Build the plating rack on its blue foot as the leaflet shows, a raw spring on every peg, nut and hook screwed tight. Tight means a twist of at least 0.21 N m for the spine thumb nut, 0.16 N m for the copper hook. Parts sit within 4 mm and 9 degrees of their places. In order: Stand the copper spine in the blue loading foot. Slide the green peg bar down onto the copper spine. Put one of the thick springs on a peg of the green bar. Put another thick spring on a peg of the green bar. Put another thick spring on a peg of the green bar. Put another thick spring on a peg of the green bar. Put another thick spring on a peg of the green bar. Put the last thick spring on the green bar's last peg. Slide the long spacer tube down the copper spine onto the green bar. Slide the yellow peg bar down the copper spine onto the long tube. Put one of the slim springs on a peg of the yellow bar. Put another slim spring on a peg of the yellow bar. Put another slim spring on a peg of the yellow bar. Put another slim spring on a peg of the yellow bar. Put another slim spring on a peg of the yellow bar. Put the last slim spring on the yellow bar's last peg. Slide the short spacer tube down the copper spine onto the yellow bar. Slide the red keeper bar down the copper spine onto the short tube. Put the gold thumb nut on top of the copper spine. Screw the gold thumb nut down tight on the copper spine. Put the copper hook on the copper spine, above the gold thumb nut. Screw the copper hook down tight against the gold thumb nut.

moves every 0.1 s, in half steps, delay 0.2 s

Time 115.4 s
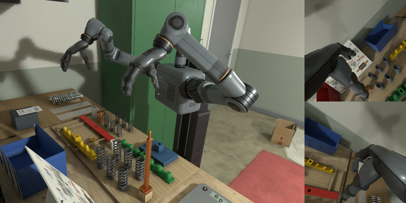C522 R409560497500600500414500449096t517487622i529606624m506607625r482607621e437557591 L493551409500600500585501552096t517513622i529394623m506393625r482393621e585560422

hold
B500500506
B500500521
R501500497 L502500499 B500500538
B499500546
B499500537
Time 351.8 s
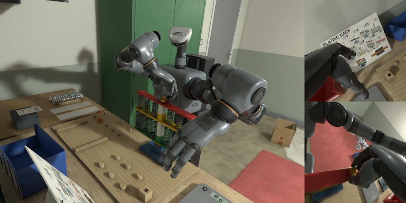C522 R516573444500600499600500498022t516527623i525565624m506566624r487540565e464554520 L524578357484597520580500561096t517513622i529394623m506393625r482393621e597574425

R500498500500560500500t503521494i499490498m500488496r500500497e463480541
R500500500500562500500t503522493i499490497m500488495
R501500502499560498500r500500497
R502500499499558498500t503526491i499488496m500486495e482464540
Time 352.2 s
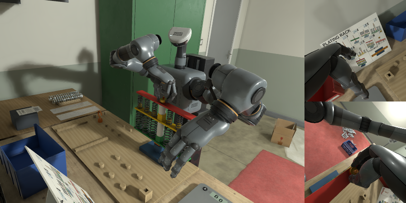C522 R516573444499600500591501458021t516528623i525565624m506566624r487540562e456552526 L524578357484597520580500561096t517513622i529394623m506393625r482393621e597575425

R500498500500560500500t504529489i499487496m500485494r500501497
R500498500500560500500t504530488i499486495m500484493
R502498499500560500500t504527490i499488496m500486494r500501498
R500498500500560500500t504530488i499486495m500484493r500501499
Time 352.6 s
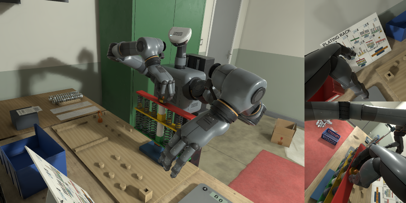C522 R516573444499600500563500422021t516528623i525564624m506566624r487541558e452544535 L524578357484597520580500561096t517513622i529394623m506393625r482393621e597575425

R500498500500560500500t503524492i499490497m500487495r500501499e524450521
R500498500500560500500t503521493i499491497m500488495r500501499
R500498500500560500500r500501499
R500498500500560500500
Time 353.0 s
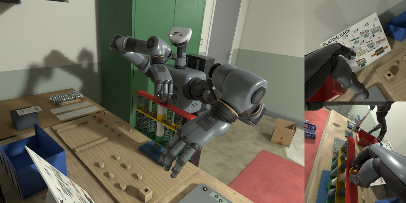C522 R516573444500600500522500403021t516528623i525564624m506566624r487542557e455534540 L524578357484597520580500561096t517513622i529394623m506393625r482393621e597575425

R499498498500560500500e545460499
R500498500500560500500t503523492i499490497
R500498500500560500500t503521493i499491497
R498498501500558500500
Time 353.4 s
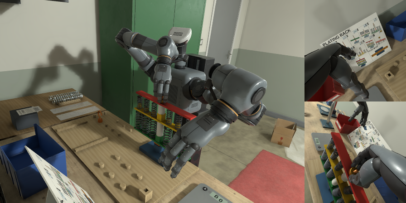C522 R516573443500600500477500403021t516528623i525565624m506566624r486543556e463525541 L524578357484597520580500561096t517513622i529394623m506393625r482393621e597575425

R498498501500558500500e556476484
R501498502500560500500
R501498502500556500500
R501498502500534500500
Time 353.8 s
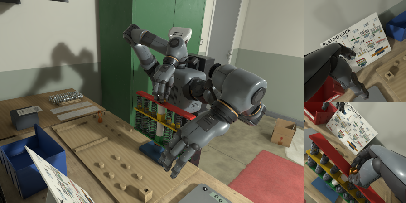C522 R515573443500600500437500423021t517528623i525565624m506566624r486543556e474520538 L524578357484597520580500561096t517513622i529394623m506393625r482393621e597575425

hold
hold
hold
hold
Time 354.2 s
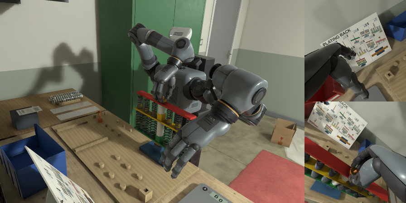C522 R516573443500600500422500438021t517528623i525565624m506566624r486543556e482519535 L524578357484597520580500561096t517513622i529394623m506393625r482393621e597575425

R500490500501486502500t501511497i500495499m500494498
R499484503500468500500t500499500i500499500m500499500
R499484503499438498500i500501500m500501500e444508527
R499490503500412500500t499498500i500502500m500502500e422522532
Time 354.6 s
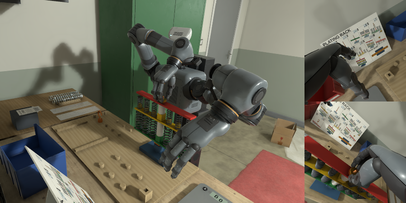C522 R516573443499600500427500432022t518527623i525566624m506566625r486543556e481519535 L524578357484597520580500561096t517513622i529394623m506393625r482393621e597575425

R500500504500402500500t500496500i500505500m500504500r500499503e415540524
R501502502502398499500m500503500r500498506
R500504500502398499500t500498500m500502500r500498507
R500504500501398497500r500498506e443572487
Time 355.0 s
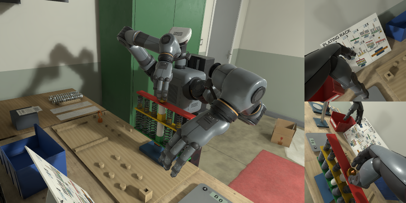C522 R516571444499600500483500401027t517525623i525568624m506568624r487542558e466523541 L524577358484597520580500561096t517513622i529394623m506393625r482393621e597575425

R501502502501398497500r500499505
R501500502502398499500
R501502502502398499500
R503502501502396499500e526558437
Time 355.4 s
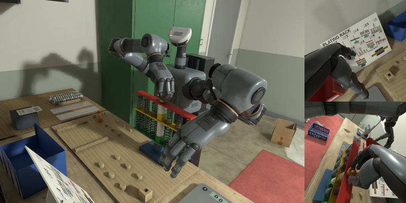C522 R516571444499600501556501417029t517524623i526569624m506570624r487540565e453539538 L524578357484597520580500561096t517513622i529394623m506393625r482393621e597575425

R503502501502396499500
R503502503502404499500
R503506503504440498500
R503508503
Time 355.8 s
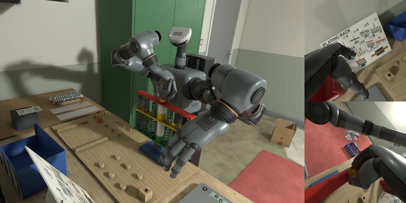C522 R515571444498600500598502480029t517524623i526569624m506570624r487540566e458551525 L524578357484597520580500561096t517513622i529394623m506393625r482393621e597575425

R502506504
R499502503500500500500
hold
hold
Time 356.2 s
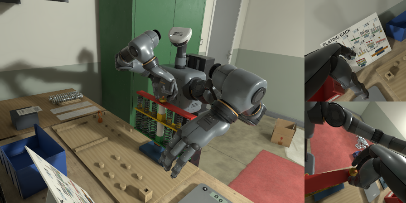C522 R515572445498600501600502497029t517524623i526569624m506570624r487540566e464554520 L524578357484597520580500561096t517513622i529394623m506393625r482393621e597575425

hold
hold
R504504500500502500500t500504500i500497500m500495500
R506508500500504500500
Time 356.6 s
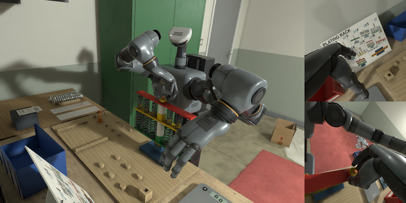C522 R516572444498600501600502497029t517524623i526569624m506570624r487540566e464554520 L524578357484597520580500561096t517513622i529394623m506393625r482393621e597575425

R504506500499502498500t500500501m500495500
R502502499498500496500t500498500i500497500m500499500
Ri500497501m500501500
R500500500499502498500m500501500
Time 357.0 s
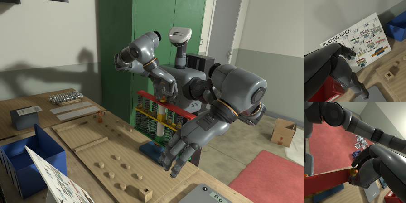C522 R516573444499600501600501495025t517524624i525567624m506566625r487540566e464554520 L524578357484597520580500561096t517513622i529394623m506393625r482393621e597575425

R501500502498504501500i500496500
R501500502498508501500i499494500e490494508
R500500500500524500500i499494500e480490519
R500500500502542499500t501510498i500496498m500496498r500500499
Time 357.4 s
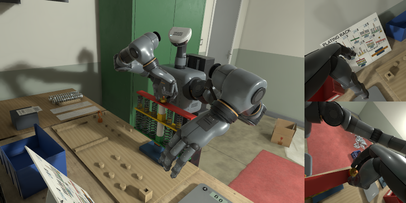C522 R516573444500600499600500493026t517522623i525563625m506566625r487540566e463555520 L524578357484597520580500561096t517513622i529394623m506393625r482393621e597575425

R498500501500554500500t502520496i500493497m500492497r500500497
R497500499500558500500t503526493i499490496m500489496
R499498498500558500500t503524493i499489496r500500497e475470540
R501498497500558500500t503523493i499488496m500488496r500500497
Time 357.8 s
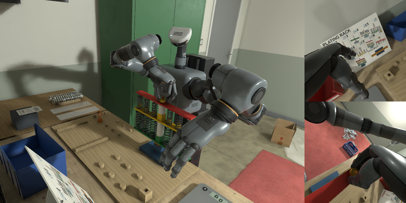C522 R516573444500600500592500461021t516525623i525561624m506565624r487540564e457553526 L524578357484597520580500561096t517513622i529394623m506393625r482393621e597575425

R501500497499560498500i499488495m500488495
R500500500499560498500t503524492r500500497
R498498501500560500500t504525492m500487495r500500497e505448535
R498498501500560500500
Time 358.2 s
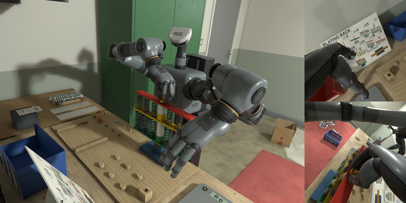C522 R517573444500600500566500425020t516526623i525560624m506565624r487540561e452546534 L524578357484597520580500561096t517513622i529394623m506393625r482393621e597575425

R500498500500558500500t505526491i499488496m500487494r500501498
R500498500500558500500t505528490m500486494
R497498499500560500500r500501499
R498498501500560500500t505528490i499487495m500485494r500501499e539454506
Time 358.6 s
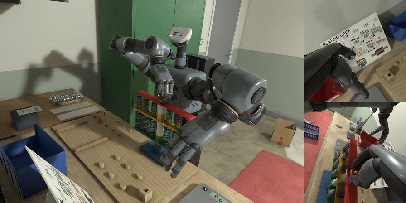C522 R516573444500600500527500404019t516526623i525560624m506565624r487541558e455535540 L524578357484597520580500561096t517513622i529394623m506393625r482393621e597575425

R500498500500560500500t505529489m500485493r500501499
R498498501500558500500m500484493r500501499
R498498501500544500500
R499498503500528500500
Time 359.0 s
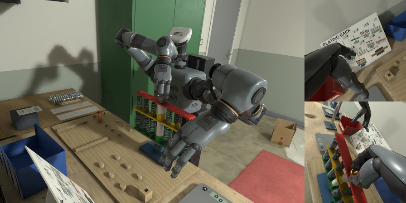C522 R516573443500600500483500401019t515527623i525560624m506565624r487542557e462526541 L524578357484597520580500561096t517513622i529394623m506393625r482393621e597574425

R497498503500522500500
R499500503500500500500 B500500500
hold
hold
